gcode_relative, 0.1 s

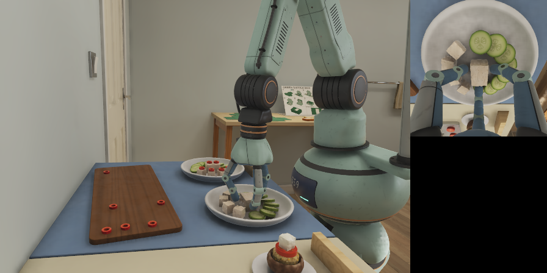R 306 177 34, 0 0 -100, -87 50 0, 46, tips 0 -30 147, 27 17 147, -26 15 147. Base. Camera 525 780 309, -17 -96 -20, -98 17 3

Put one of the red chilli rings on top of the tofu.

G91 G1 X0.0 Y0.0 Z1.0 A0.0 B0.0 C0.0 S47.1
